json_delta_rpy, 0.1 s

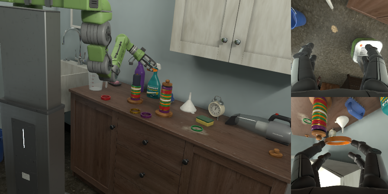R 641 -281 291, 33 -75 -57, 92 40 -1, 64, tips 19 -43 147, 18 37 147, -18 32 147, -18 -33 146. L 364 478 59, 0 0 -100, 0 -100 0, 126, tips 18 74 147, 18 -74 147, -18 -74 147, -18 74 147. Base. Camera -987 -876 646, 89 34 -31, 39 -92 9

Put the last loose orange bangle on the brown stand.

{"right": {"position": {"x": 10.2, "y": 21.9, "z": -3.9}, "rotation": {"roll": -0.2, "pitch": 0.1, "yaw": 1.1}, "grip": 0.39}, "left": {"position": {"x": 0.0, "y": 0.3, "z": -0.2}}}
